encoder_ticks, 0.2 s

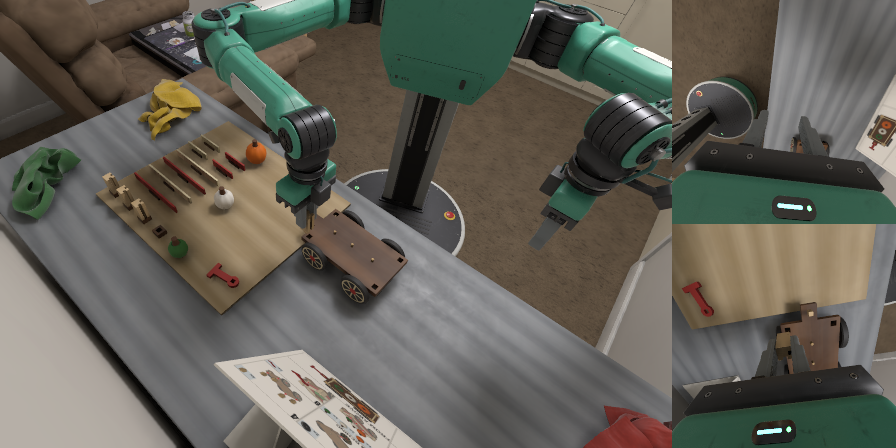R joints 89 30 -87 85 -91 93 -15, 661 -143 123, 0 0 -100, -94 35 0, 19. L joints 96 46 -80 93 95 -103 -63, 620 266 230, 1 -2 -100, 93 -37 1, 46. Torso joints 556. Camera 1125 46 724, -61 -17 -78, -34 94 6
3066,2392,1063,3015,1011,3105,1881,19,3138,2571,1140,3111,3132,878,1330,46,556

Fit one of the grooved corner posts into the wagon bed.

3055,2388,1060,3015,1003,3093,1885,0,3138,2571,1140,3112,3132,878,1331,46,556
